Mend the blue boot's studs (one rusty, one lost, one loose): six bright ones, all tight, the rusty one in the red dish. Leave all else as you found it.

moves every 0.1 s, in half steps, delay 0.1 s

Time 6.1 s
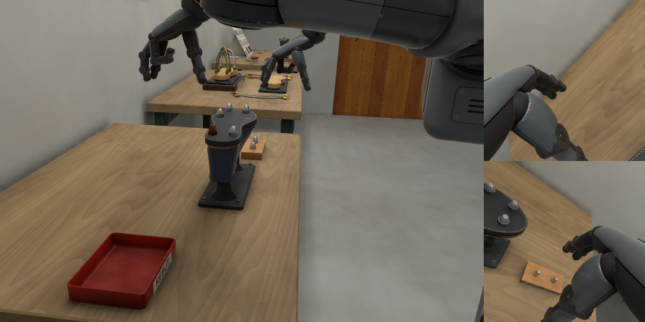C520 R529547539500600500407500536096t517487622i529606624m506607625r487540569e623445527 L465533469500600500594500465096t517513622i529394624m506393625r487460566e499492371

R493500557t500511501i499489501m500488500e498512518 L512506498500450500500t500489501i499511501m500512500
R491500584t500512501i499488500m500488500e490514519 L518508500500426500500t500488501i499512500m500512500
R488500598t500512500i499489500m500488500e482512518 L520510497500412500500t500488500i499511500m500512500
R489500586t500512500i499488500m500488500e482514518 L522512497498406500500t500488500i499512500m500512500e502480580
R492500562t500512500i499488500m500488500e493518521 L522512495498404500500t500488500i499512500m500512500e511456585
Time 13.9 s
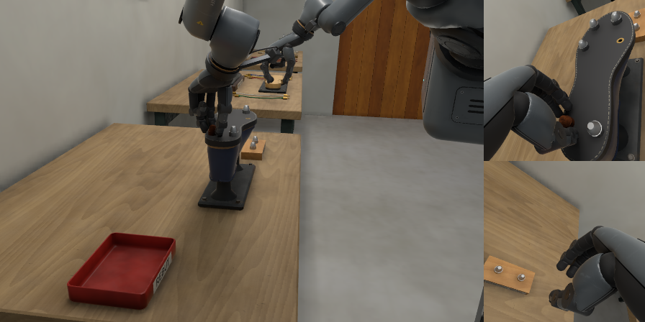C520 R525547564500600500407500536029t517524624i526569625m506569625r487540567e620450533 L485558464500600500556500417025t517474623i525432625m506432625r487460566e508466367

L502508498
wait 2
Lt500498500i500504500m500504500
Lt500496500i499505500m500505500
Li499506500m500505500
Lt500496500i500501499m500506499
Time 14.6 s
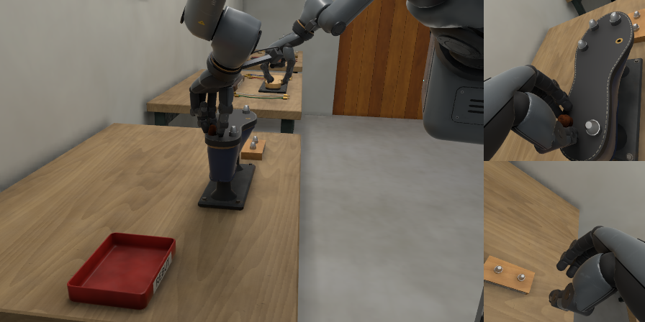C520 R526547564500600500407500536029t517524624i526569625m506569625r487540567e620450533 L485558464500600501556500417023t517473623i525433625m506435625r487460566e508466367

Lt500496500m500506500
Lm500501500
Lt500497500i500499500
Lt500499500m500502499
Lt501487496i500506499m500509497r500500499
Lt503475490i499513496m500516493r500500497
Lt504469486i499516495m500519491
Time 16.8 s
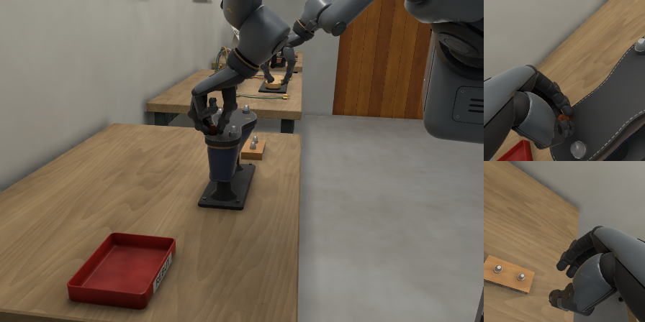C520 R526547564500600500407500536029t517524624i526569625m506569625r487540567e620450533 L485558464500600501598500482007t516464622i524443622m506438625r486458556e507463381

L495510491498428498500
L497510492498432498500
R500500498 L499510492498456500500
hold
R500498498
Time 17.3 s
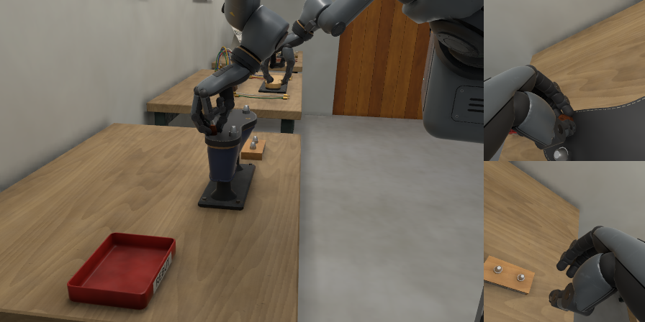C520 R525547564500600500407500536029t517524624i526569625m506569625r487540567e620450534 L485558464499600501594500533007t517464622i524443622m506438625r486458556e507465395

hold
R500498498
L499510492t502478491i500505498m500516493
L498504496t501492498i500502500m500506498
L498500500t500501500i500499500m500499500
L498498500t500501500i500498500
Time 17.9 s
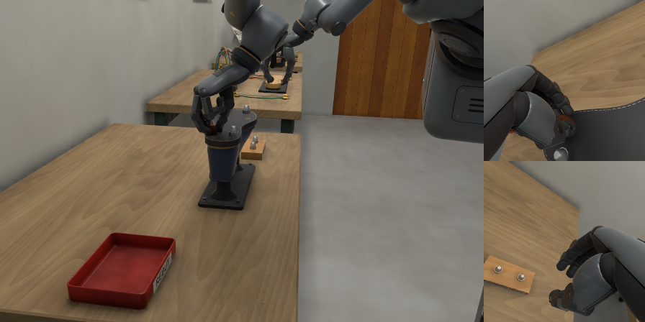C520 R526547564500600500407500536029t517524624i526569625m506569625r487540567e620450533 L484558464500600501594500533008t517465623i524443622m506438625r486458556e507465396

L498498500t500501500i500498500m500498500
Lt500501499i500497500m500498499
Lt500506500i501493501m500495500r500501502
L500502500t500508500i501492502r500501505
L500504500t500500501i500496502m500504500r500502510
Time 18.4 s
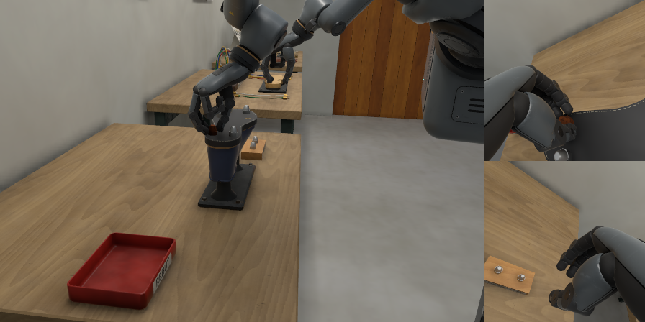C520 R525547564500600500407500536029t517524624i526569625m506569625r487540567e620450533 L484557465500600500594500533018t517470623i525438623m506433625r487458557e507465396

L500504500
Li500503501
Lt500495500i500504500m500501500
Lt500494500i500505500
Li499505500
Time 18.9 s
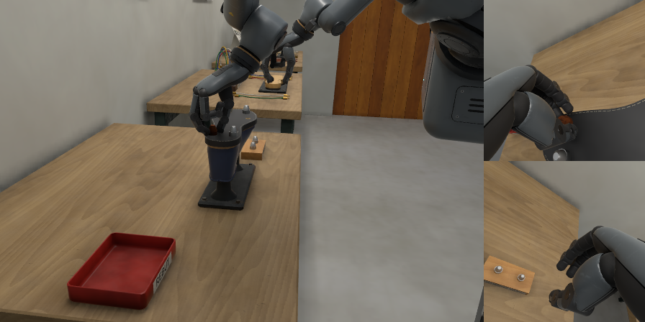C520 R525547564500600500407500536029t517524624i526569625m506569625r487540567e620450533 L484558465500600500594500533015t517469624i525437625m506437625r487460566e507465396

Lt500499500i500505500
Li500505500
Li499506499m500501499
Lt501494498i500502499m500503498
Lt501487496i500503498m500506497r500500498
Lt502481494i500506497m500508497r500500497
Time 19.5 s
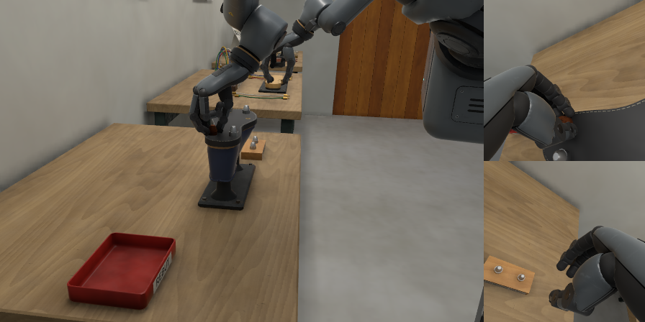C520 R525547564500600500407500536029t517524624i526569625m506569625r487540567e620450533 L484558465500600500594500533011t517467624i524443625m506437624r487460566e507465396

Lt502481494i499507497m500509497
Lt502483494r500500497
Lr500500497
hold
Lr500500497
R498500498 L498502496500492500500
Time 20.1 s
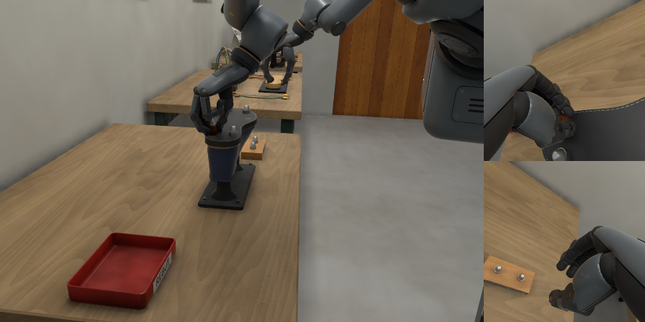C520 R526547564500600500407500536029t517524624i526569625m506569625r487540567e620450533 L484558465500600500594500533008t517464623i524444624m506437625r487460561e507465396

L495500495500454498500
L495500495500412498500r500499498
L495500495498392500500
L497500494498396500500
L499500496500434500500t501483494r500499498
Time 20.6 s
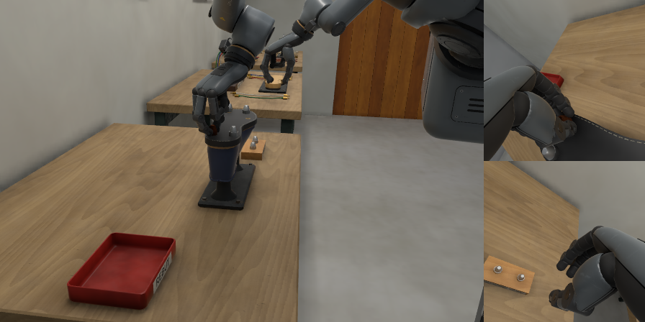C520 R525547564500600500407500536029t517524624i526569625m506569625r487540567e620450533 L484558465500600500563500577008t517465623i524444624m506437625r487459558e506471405

L501500496500476500500
hold
R504500499 L502500498
hold
hold
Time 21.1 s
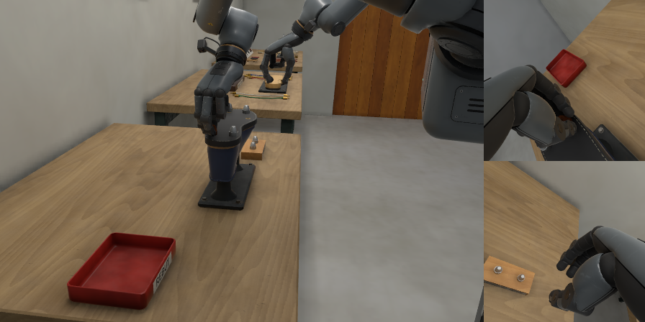C520 R525547564500600500407500536029t517524624i526569625m506569625r487540567e620450534 L483558465500600500538500593008t517465623i524444624m506437625r487458556e506475409

R500498498 L501500496500456500500e502514514
L499500496500410500500
L499498496500394498500
L501498496500392498500
L502498498500392500500
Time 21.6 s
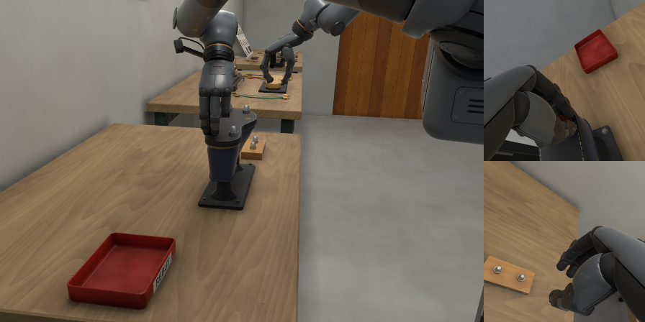C520 R525547564500600500407500536029t517524624i526569625m506569625r487540567e620450533 L483557464500600500485500599008t517464623i524444624m506437625r487458556e505482412

L504496498500392500500
L504496498500394500500
L504496499500394500500
L504496499500392500500t501485495m500511496r500499500e480504426
L504498499502392500500
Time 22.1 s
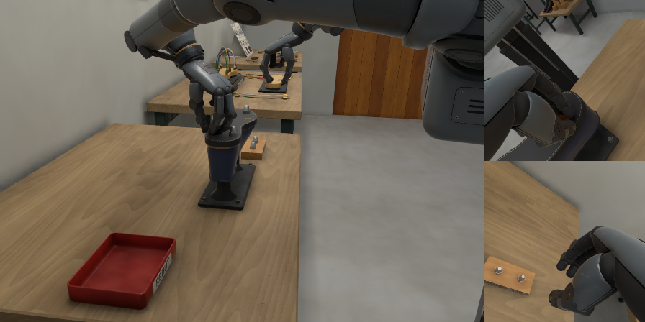C520 R525547564500600500407500536029t517524624i526569625m506569625r487540567e620450533 L483557463500600499408500539007t517463623i524444624m506436625r487458556e501491403

L504498501502394502500
L504500503500392502500t500487495m500512494
L502502504500392500500e507476398
L502502504502392500500
L501502504502392502500
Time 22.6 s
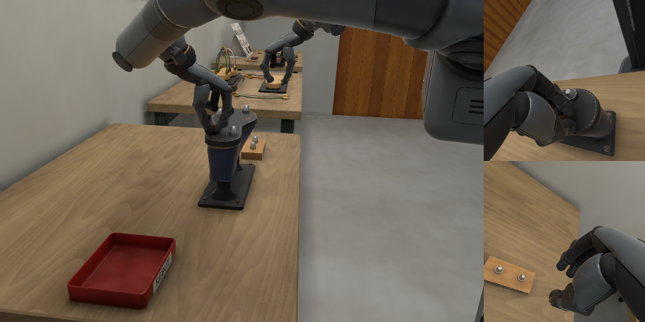C520 R525547563500600500407500536029t517524624i526569625m506569625r487540567e620450533 L485557462500600499419500442005t517462623i524445623m506436625r486457556e499488377

L499504504502400502500t500490497i500502500m500508497
L499500504502438502500t500496499i500501500m500502499
L496498502500478502500t500500499i500499500m500499501
Lt500501500i500498500m500497501
R496502501 Lt500502500i500497500m500497501
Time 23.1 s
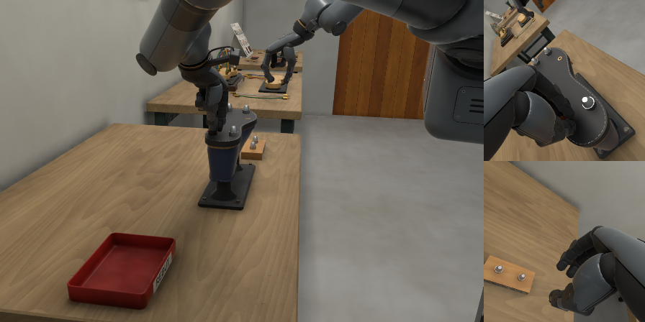C520 R526547564500600500407500536029t517524624i526569625m506569625r487540567e620450533 L485556463501600500475500403005t517463623i524446623m506437624r486457556e503480363

Lt500502500i500496500m500496500
L496502499t500507500i501491501m500494500r500501502
Lt499509500i501488501m500496499r500501505
Li501487501m500499499r500501505
Li501493501m500501500r500501505
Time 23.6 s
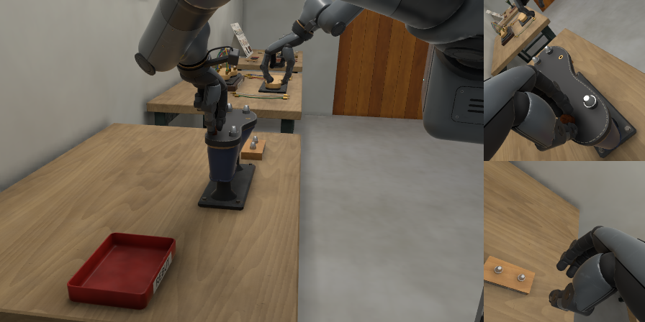C520 R525547564500600500407500536029t517524624i526569625m506569625r487540567e620450534 L485557463501600500475500403020t517470623i525437624m506431625r487458558e504480363

R502498500 Li500499500r500501505
Li500502500r500501505
L500500500500526500500m500501500
L498498500500570500500
R500502502 L496498501500600500500
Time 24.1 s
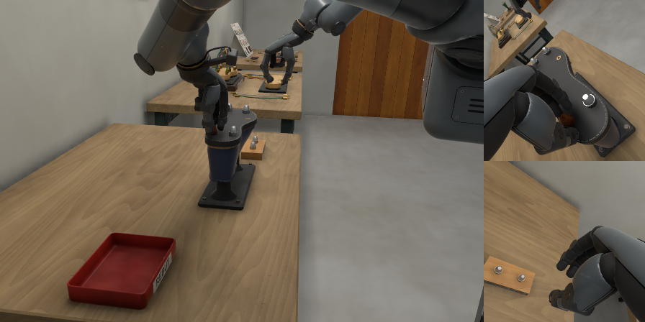C520 R525547564500600500407500536029t517524624i526569625m506569625r487540567e620450533 L485557463500600500467500406026t517474623i525432624m506432625r487459566e503482363

L494498503500610500500
L496498502500612500500e487520602
L498498502500612500500
L498498502498612500500
L498500502498610500500
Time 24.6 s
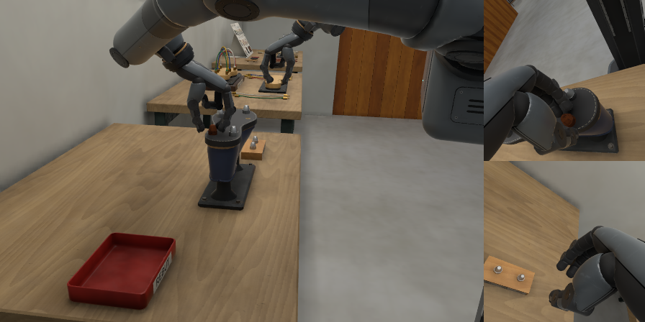C520 R525547564500600500407500536029t517524624i526569625m506569625r487540567e620450533 L483556463500600501403500477026t516474623i525432624m506432625r487459566e498490387

L498500502498610500500
L498500502498612502500
L501500504500612502500
L501500504500612502500e521462542
L500500502498612502500
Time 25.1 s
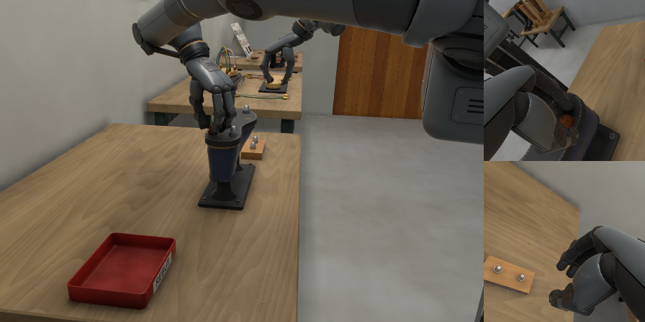C520 R525547564500600500407500536029t517524624i526569625m506569625r487540567e620450533 L483556464501600501432500573026t516474623i525432624m506432625r487459566e503489408

L500502502498610502500
L502502502500610502500
L502500500500610502500
R500498498 L502500500500612500500
L504502501500610500500e507446459
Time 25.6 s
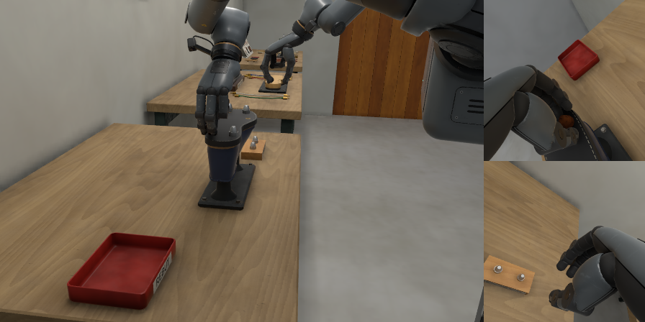C520 R525547564500600500407500536029t517524624i526569625m506569625r487540567e620450533 L483557464500600500530500595026t516474623i525432624m506432625r487459566e506476409

L504500501500610500500
L504500499500610500500
L506500497502610500500
L505500495502608500500
L503500496500608500500
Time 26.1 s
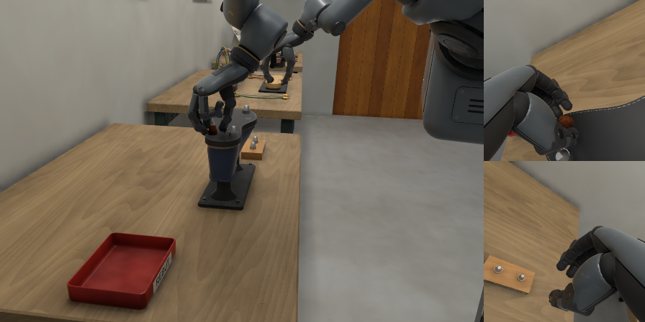C520 R525547564500600500407500536029t517524624i526569625m506569625r487540567e620450533 L484557464500600500598500520026t516474623i525432624m506432625r487459566e507464392

L501500496500610500500e504502403
L501500496500600500500
L501500496502580500500e509504440
L499500496502566498500
L498500498500556498500
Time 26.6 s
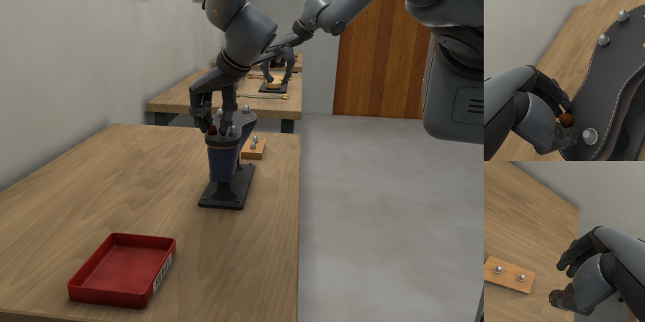C520 R525547564500600500407500536029t517524624i526569625m506569625r487540567e620450533 L486557463500600499573500432026t516474623i525432624m506432625r487459566e508464370

L496504499500534500500
L494506501502512500500t500499501i500502501m500503500
L498504500t500496501i500504501m500505500
Lt500496500i500504500m500505500
Lt501494500i499507500m500505500
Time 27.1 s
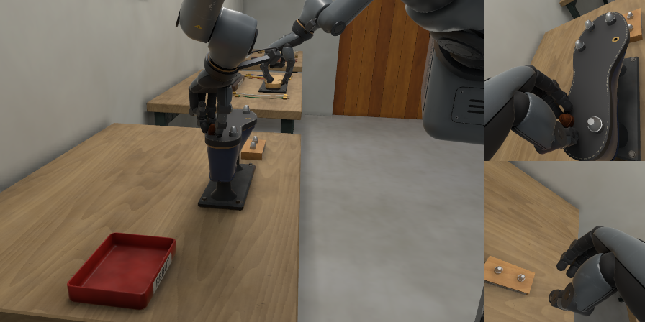C520 R525547564500600500407500536029t517524624i526569625m506569625r487540567e620450533 L485558463500600500552500414023t516474624i525433625m506435625r487459566e507468364

Lt501494500i499507500m500501500
hold
Lt500495499i500502499
Lt500498499i500504499m500502499
Lt501492498i499507498m500505498r500500499
Lt501487496i499511497m500508497r500500497
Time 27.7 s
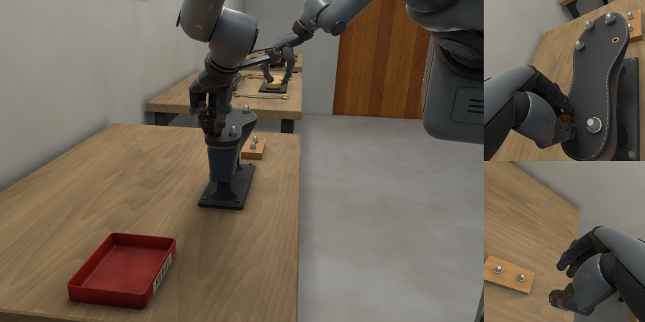C520 R525547564500600500407500536029t517524624i526569625m506569625r487540567e620450533 L485558463500600500552500414013t517467624i525439625m506437625r487459566e507468364

L500502498500496500500t502483494i499512496m500509496
L500504498498474498500r500500497
L500504500498450498500m500508497r500500497e500478534
L498504500500438500500m500509497
L498504500500424500500r500500497
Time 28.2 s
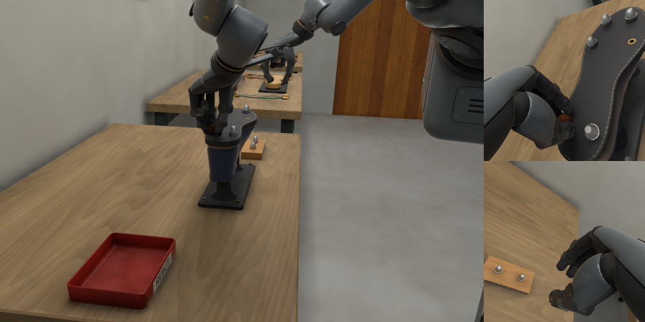C520 R526547564500600500407500536029t517524624i526569625m506569625r487540567e620450533 L485558464501600500571500430010t516466623i524442625m506438624r487459562e508466368

R498500498 L496504501498404500500
L496504501498392500500r500499497e496494597
L496504501498388500500
L496504499498388500500
L496502499498388500500t503483495r500499498e501524591
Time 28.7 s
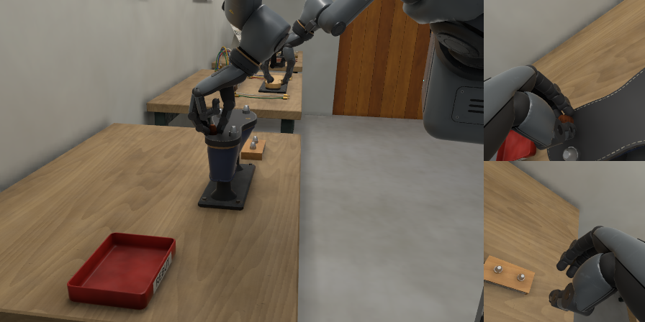C520 R526547564500600500407500536029t517524624i526569625m506569625r487540567e620450533 L484558464500600501599499515010t516467623i524443625m506439624r487458558e507464388

L496502499498388500500
L496502499498388500500
R500500500 L498500498500388500500
L498500498500390500500t504482494i499508497m500507497
L498500498500390498500
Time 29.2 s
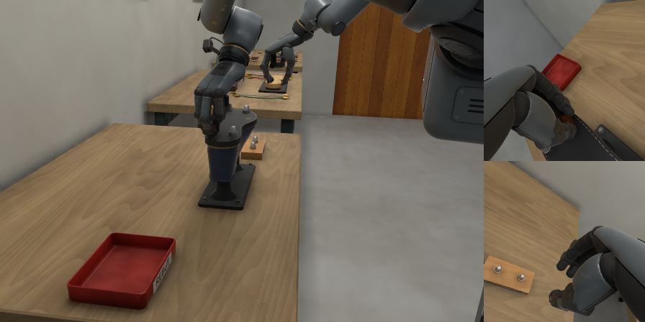C520 R525547564500600500407500536029t517524624i526569625m506569625r487540567e620450533 L484558464500600500537500593010t516467623i524443625m506439625r486457557e506473407

L498498498500388498500
L498498498500388500500e491546509
L500498498500390500500
L500496498500392500500
L500496498500390500500
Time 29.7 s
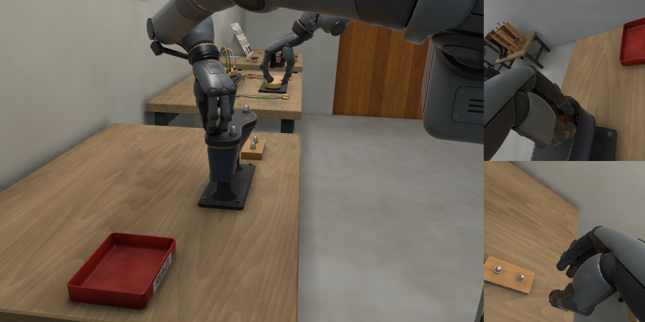C520 R525547564500600500407500536029t517524624i526569625m506569625r487540567e620450533 L483557463500600500438500578010t516466623i524442625m506438625r486457556e504487411

L500496498500390500500
L500498498500390500500m500510496
L500498498502390500500
L502498498502388502500
L502498500502390502500
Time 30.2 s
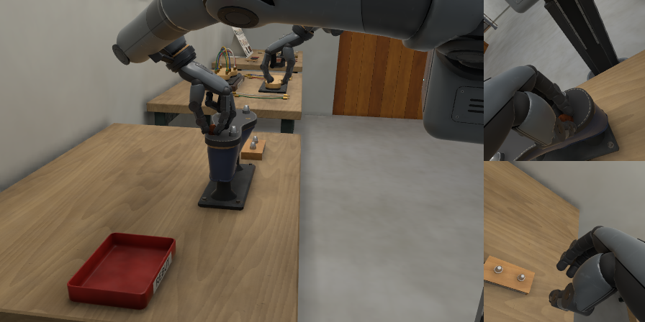C520 R525547564500600500407500536029t517524624i526569625m506569625r487540567e620450533 L484557463500600499401500486009t517465623i525441625m506438625r486457556e498492393

L500498500502390500500
R500500500 L500500500502388500500
L500502500502390502500
L500498500502414502500t501492498i500505498m500505498e523460441
R498500500 L498496498502458502500t499500500i500500501m500500501
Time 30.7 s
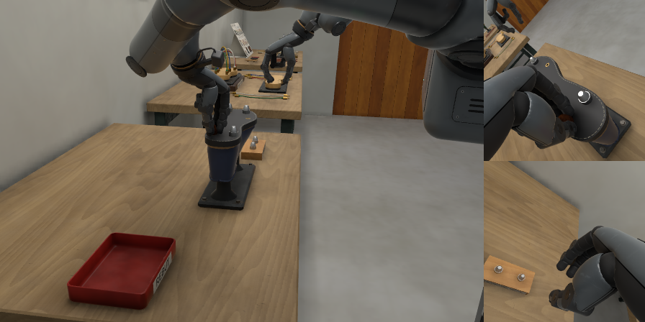C520 R526547564500600500407500536029t517524624i526569625m506569625r487540567e620450533 L485557463500600499460500408009t517465623i525441625m506438625r486457556e501486366

L496496499t500501500i500499500m500499500
Lt500502500i500499500m500499500
Lt500502500i500499499m500498499
Lt500503500i500498499m500498499
Lt500506500i501493499m500494499r500501504
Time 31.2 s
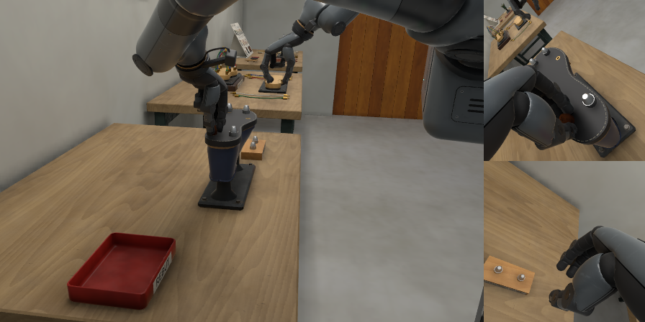C520 R525547564500600500407500536029t517524624i526569625m506569625r487540567e620450533 L485557463500600500470500404015t517468623i525437626m506435625r486457556e503483362

L500498502i501493499m500495500r500502506
Lt500504500i501494499m500498500r500502508
Lt500502500i500499500m500501500
R502500500 Lr500500504
L500500500500512500500
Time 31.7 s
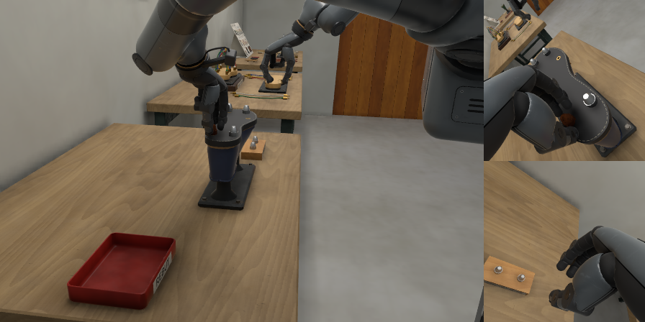C520 R525547564500600500407500536029t517524624i526569625m506569625r487540567e620450533 L484557463500600500470500405026t517473623i526431624m506431625r487460565e503483362

L498498500500552500500i500501500r500500502
L498498500500590500500i500501500
L496498501500606498500
L496498502498610498500
L498498502498610500500
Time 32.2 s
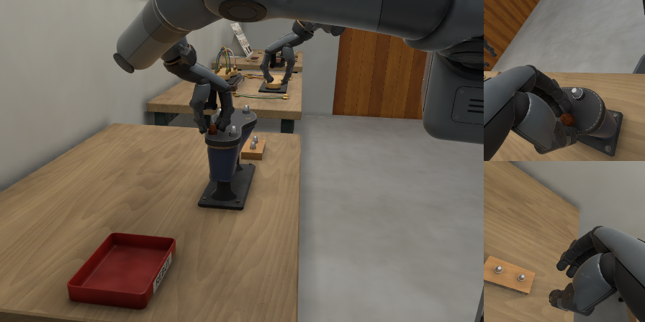C520 R525547564500600500407500536029t517524624i526569625m506569625r487540567e620450533 L484556463500600500417501444025t517474623i525432625m506432625r487460567e499489374

L500498502500610500500
L500498502500610500500e511500605
L498500502498612502500
L498500502498612502500
L498500502498610502500
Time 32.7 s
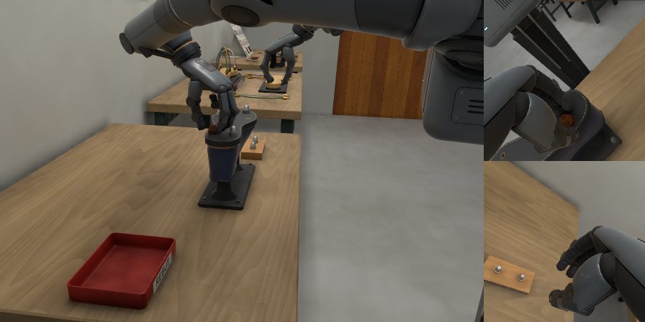C520 R525547564500600500407500536029t517524624i526569625m506569625r487540567e620450533 L483556464500600501410500544025t517474623i525432625m506432625r487460567e500492401

L500500502498610502500
L500500502500612502500
L500500502500612502500
L500500502500610502500e512444498
L502502502500610502500
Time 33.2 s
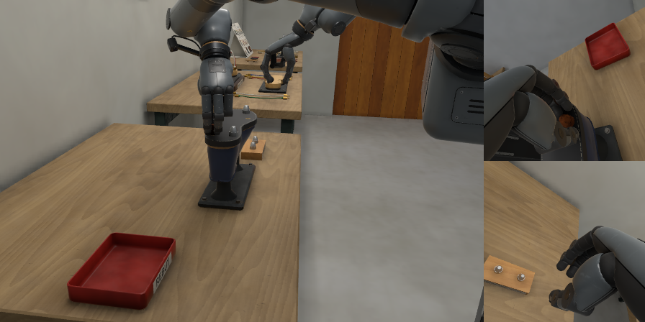C520 R525547564500600500407500536029t517524624i526569625m506569625r487540567e620450533 L483557464500600501493499600025t517474623i525432625m506432625r487460567e504483411

L502502500500610502500
L504500499500608500500
L504500499500608500500
L504500499500608500500
L504500498500610500500e503464425
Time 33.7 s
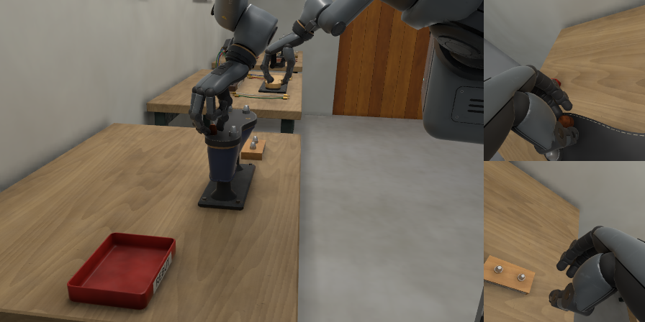C520 R525547564500600500407500536029t517524624i526569625m506569625r487540567e620450533 L484557464500600500583500556025t517474623i525432625m506432625r487460567e506470401

L506500497500610502500
L506500497500608502500
L503500496500608500500
L501500496500604498500
L499500496500588498500e509504430
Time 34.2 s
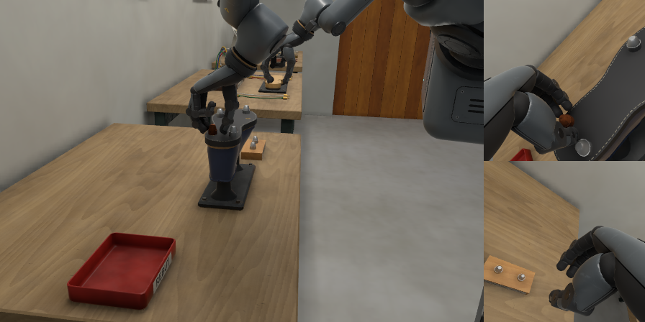C520 R526547564500600500407500536029t517524624i526569625m506569625r487540567e620450533 L485557464500600499590500457025t517474623i525432625m506432625r487460567e506465378

L499500496502572498500
L500500498502564498500
L496502499502544500500
L494506499i500501500m500501500
Lt500496500i500505500m500505500
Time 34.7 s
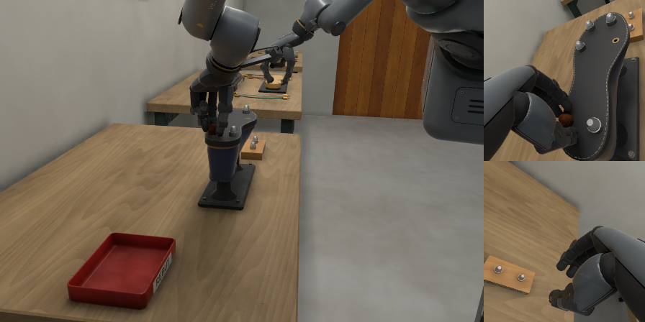C520 R525547564500600500407500536029t517524624i526569625m506569625r487540567e620450533 L485557463499600500552500414025t517474623i525432625m506432625r487460567e507469364

hold
Li500505500m500505500
L500502500t500496500i500505500m500505500
L500502500i500505500m500501500
Lt500496500i500501500
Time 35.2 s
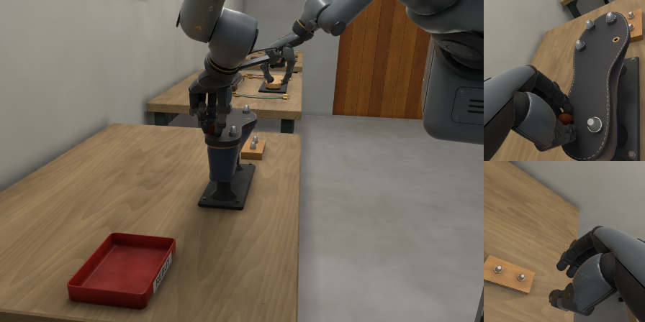C520 R526547564500600500407500536029t517524624i526569625m506569625r487540567e620450533 L485558463500600500552500415015t517469623i525438625m506438625r487460567e507470364

Lt500496500
Lt501496499i500504499m500504499
Lt501491497i499508498m500507498r500500497
Lt502485495i499511497m500510496
L502502500498482500500t502485495r500500497
L502502500498454498500t502484495i499510497m500509497r500500497
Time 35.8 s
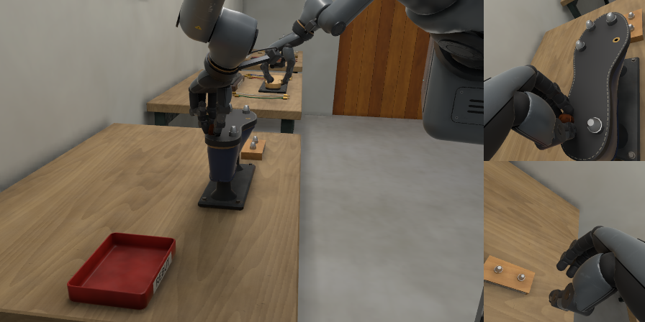C520 R525547564500600500407500536029t517524624i526569625m506569625r487540567e620450533 L485558464500600500552500415011t517467623i525440625m506439625r487460565e507470364

L500502500500438500500r500500497
L500502500500428500500m500509496r500500497
L498504500500410500500r500500497
L498504502498394500500
L498504502498388500500r500499497
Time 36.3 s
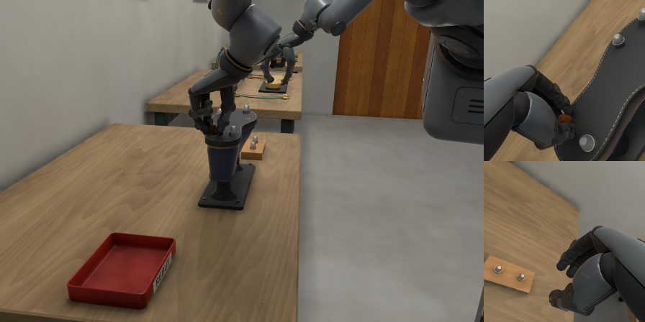C520 R526547564500600500407500536029t517524624i526569625m506569625r487540567e620450533 L485558464501600501591500459010t516467623i525441625m506439625r487460561e507464376

L496504501498388500500
L496502501498388500500e500524593
L496502501498388500500i499508497r500499499
L496502501498388500500
L496500501500388500500
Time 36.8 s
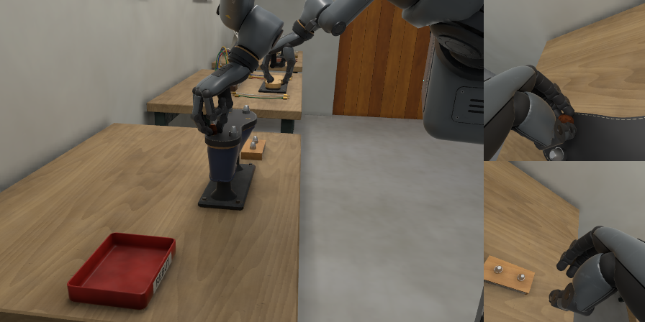C520 R526547564500600500407500536029t517524624i526569625m506569625r487540567e620450533 L484558464500600500581500559010t516467623i524442625m506440624r487458558e506469400

L496500499500388500500
L496498499500388498500e499546536
L498498498500388498500
L498498498498390500500
L498496498500390500500t505484494r500499499
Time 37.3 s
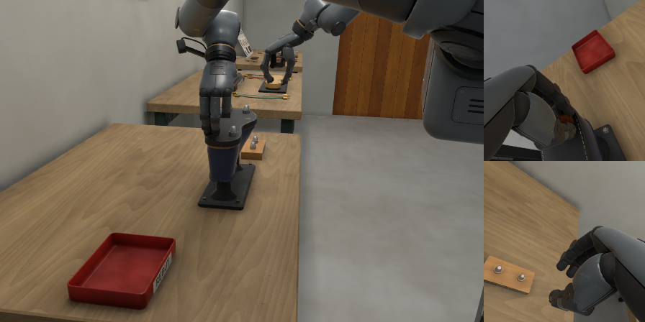C520 R525547564500600500407500536029t517524624i526569625m506569625r487540567e620450533 L484558464500600500490500599010t515467623i524442625m506439625r487458557e505482411

L498496498500388500500
L498496498500388500500
L498496498500388500500
L500496498500388500500
L500496498500388500500t502485495
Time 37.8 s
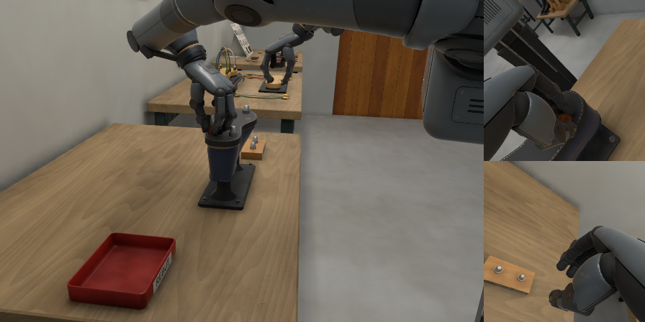C520 R526547564500600500407500536029t517524624i526569625m506569625r487540567e620450533 L484557463500600500409500542010t517466623i525441625m506439625r486457556e500492403

L500496498502388500500
L500498498502388500500
L500498498502388500500
L500498500500388500500
L500500500500386500500
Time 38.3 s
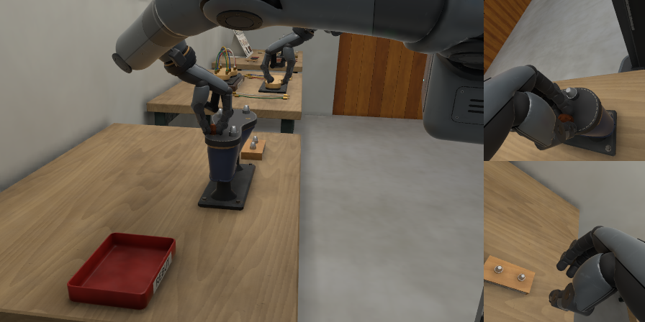C520 R526547564500600500407500536029t517524624i526569625m506569625r487540567e620450533 L484557463500600500418500443010t517466623i525441625m506439625r486457556e499491376

L500498500502404502500t501491497i500506498m500506498
R498500500 L498496498504448501500t500498500i500501500m500501500
R498500500 L498494498502484500500t500501500i500499500m500499500
Lt500501500i500498500m500499500
Lt500502499m500498499
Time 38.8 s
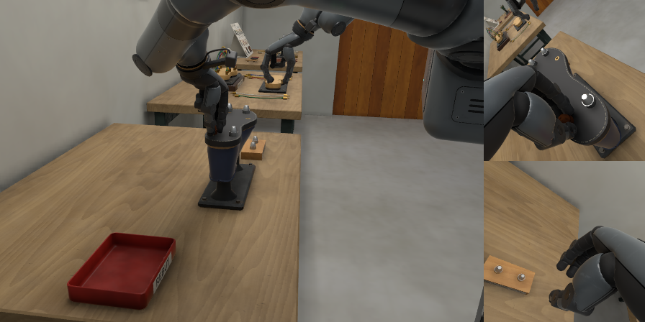C520 R525547564500600500407500536029t517524624i526569625m506569625r487540567e620450533 L485557463500600500470500405012t516467623i525440625m506437625r486457556e503485362

Lt500503500i500498500
Lt500506500i501493499m500495499r500501503
Lt500505501i501492499r500502506
Li501494499m500497500r500503507
L500500500500502500500i500499500r500502507
